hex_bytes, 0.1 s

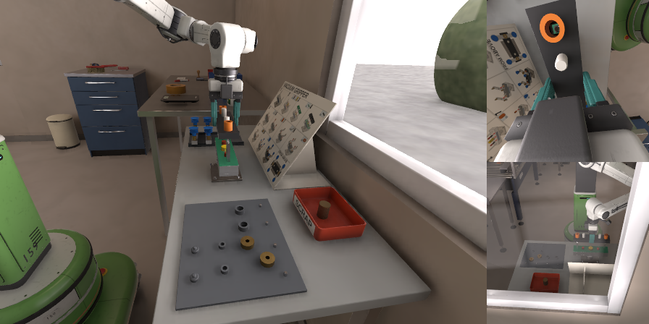R -49 212 691, -1 100 0, -99 -1 -16, 56. Base. Camera 395, 2 45 89, 100 -3 0

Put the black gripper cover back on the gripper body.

8017FF81B80E7FF800839800800800
